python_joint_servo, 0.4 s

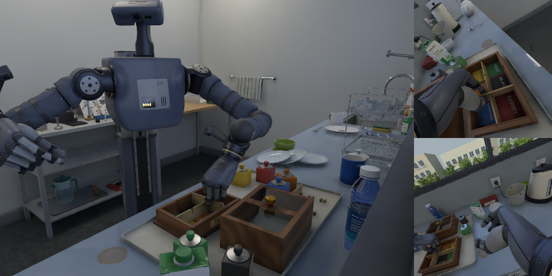R joints -3 61 25 107 98 -61 35, 499 -372 247, 17 80 -57, 98 -20 1, 18, tips 15 24 124, 15 70 125, 6 44 75, -10 40 66, -21 39 60. L joints 58 24 -66 88 76 -66 -10, 519 -11 50, -17 -3 -98, -39 92 4, 0, tips 15 -36 124, 17 -50 125, 6 -45 63, -10 -43 56, -22 -42 50. Torso joints 665. Base. Camera 1123 -412 431, -81 53 -26, 54 84 0
right.servo_j([-0.047, 1.071, 0.429, 1.872, 1.705, -1.071, 0.614])
right.gripper.move(0.018)
right.move_thumb(0.015, 0.024, 0.124)
right.move_index(0.015, 0.070, 0.125)
right.move_middle(0.006, 0.044, 0.075)
right.move_ring(-0.010, 0.040, 0.066)
right.move_little(-0.021, 0.039, 0.060)
left.servo_j([1.021, 0.417, -1.148, 1.537, 1.331, -1.146, -0.175])
left.gripper.move(0.000)
left.move_thumb(0.015, -0.036, 0.124)
left.move_index(0.017, -0.050, 0.125)
left.move_middle(0.006, -0.045, 0.063)
left.move_ring(-0.010, -0.043, 0.056)
left.move_little(-0.022, -0.042, 0.050)
torso.move(0.665)
base.move(0.000, 0.000, 0.000)

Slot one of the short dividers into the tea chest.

right.move_little(-0.021, 0.038, 0.060)
left.servo_j([1.006, 0.419, -1.158, 1.540, 1.305, -1.128, -0.179])
left.move_thumb(0.018, -0.047, 0.121)
left.move_index(0.018, -0.043, 0.123)
left.move_ring(-0.011, -0.043, 0.056)
